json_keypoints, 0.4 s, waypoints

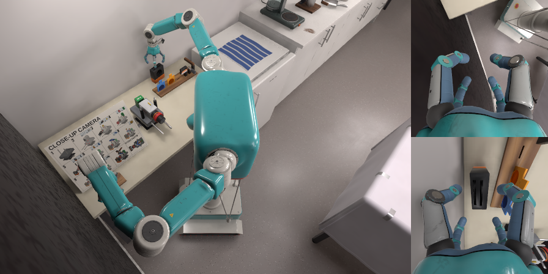R 389 -655 956, 0 0 -100, -12 99 0, 82, tips 0 -47 123, 47 0 123, 0 48 123, -48 0 123. L 442 301 1130, 0 0 -100, -29 -96 0, 53, tips 0 33 123, 33 0 123, 0 -33 123, -33 0 123. Base. Camera 126 678 2064, -4 -56 -83, -100 1 4
{"right": {"points": [389.2, -655.2, 1076.3, 394.9, -705.3, 956.2, 382.5, -604.6, 956.5], "thumb": [0.0, -47.3, 123.1], "index": [47.2, 0.0, 123.3], "middle": [0.0, 47.6, 123.2], "ring": [-47.6, 0.0, 123.3]}, "left": {"points": [442.2, 301.1, 1250.5, 431.0, 266.5, 1130.5, 452.5, 336.3, 1130.5], "thumb": [0.0, 33.1, 122.9], "index": [32.7, 0.0, 122.8], "middle": [0.0, -33.4, 123.2], "ring": [-33.0, 0.0, 122.8]}, "base": [0.0, 0.0, 0.000]}

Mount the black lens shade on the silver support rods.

{"right": {"points": [386.9, -656.2, 1014.0, 393.0, -707.3, 894.3, 381.4, -606.4, 893.7], "thumb": [0.0, -47.5, 123.0], "index": [47.5, 0.0, 123.3], "middle": [0.0, 47.9, 123.3], "ring": [-48.1, 0.0, 123.2]}, "left": {"points": [441.9, 301.3, 1251.0, 430.7, 266.6, 1131.0, 452.2, 336.4, 1131.0], "index": [32.3, 0.0, 122.9], "middle": [0.0, -33.3, 123.2], "ring": [-32.9, 0.0, 122.8]}}
